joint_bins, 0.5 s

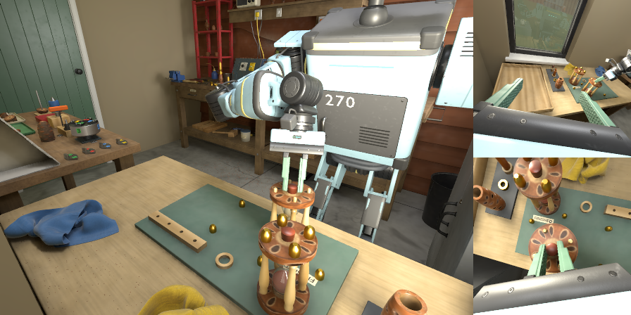R joints 92 18 -71 104 -124 93 53, 507 -10 947, 32 15 -93, 42 -91 0, 21. L joints -31 42 89 132 -62 62 -26, 296 481 1144, 87 -37 -33, -38 -92 3, 110. Torso joints 438. Base. Camera 962 191 1230, -72 -57 -40, -62 79 -1

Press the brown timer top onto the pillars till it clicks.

130 128 129 129 130 130 129 74 128 127 128 128 128 128 128 255 128 128 128 128
